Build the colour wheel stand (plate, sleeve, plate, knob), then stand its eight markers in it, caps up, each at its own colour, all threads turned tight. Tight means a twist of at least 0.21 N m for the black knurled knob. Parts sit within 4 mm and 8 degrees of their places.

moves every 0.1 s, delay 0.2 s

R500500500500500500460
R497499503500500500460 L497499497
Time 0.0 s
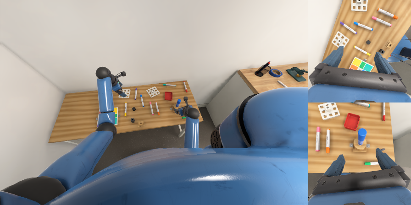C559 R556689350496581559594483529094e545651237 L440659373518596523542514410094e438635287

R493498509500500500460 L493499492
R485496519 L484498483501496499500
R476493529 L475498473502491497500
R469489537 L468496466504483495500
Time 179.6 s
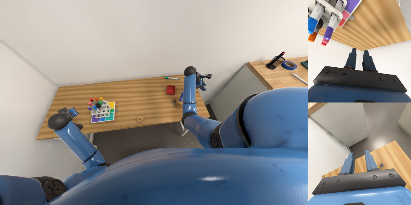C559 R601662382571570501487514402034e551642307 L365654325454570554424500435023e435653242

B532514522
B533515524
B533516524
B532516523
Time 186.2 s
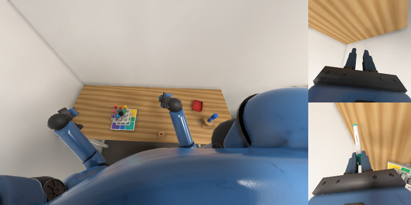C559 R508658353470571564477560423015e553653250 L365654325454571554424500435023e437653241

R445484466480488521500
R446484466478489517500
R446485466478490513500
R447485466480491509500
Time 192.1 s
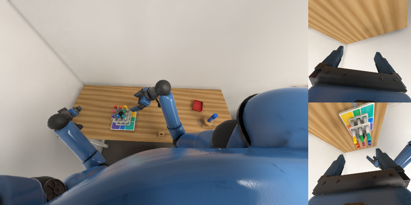C559 R469636331429570507488498401094e539651278 L365654325454571554424500435094e437653241

hold
hold
hold
hold
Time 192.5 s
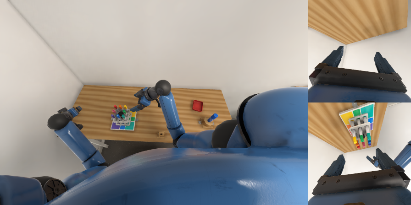C559 R469636331429570507488498401094e539651278 L365654325454571554424500435094e437653241

done
